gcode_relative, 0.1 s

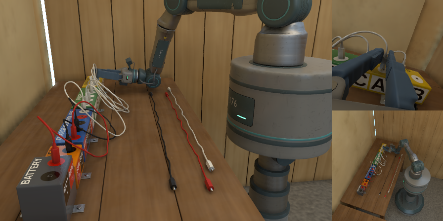R 539 -547 882, 98 -10 16, -10 -99 -2, 11. Base. Camera 670 762 1160, -31 -89 -34, -95 33 0

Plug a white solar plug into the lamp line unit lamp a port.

G91 G1 X5.6 Y-3.3 Z1.1 A0.0 B0.0 C0.0 S0.3
